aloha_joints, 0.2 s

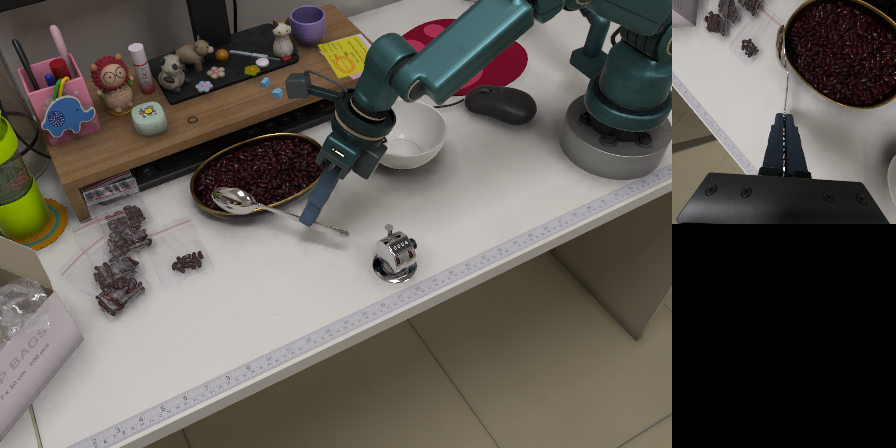R joints -2 51 66 -11 39 -116, 473 -51 56, 40 -11 -91, -75 -60 -26, 1. Camera 695 451 670, -30 -58 -76, -88 47 -2
[-0.037, 0.897, 1.158, -0.199, 0.681, -2.033, 0.02]

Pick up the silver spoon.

[-0.068, 0.748, 1.381, -0.288, 0.718, -2.092, 0.00]
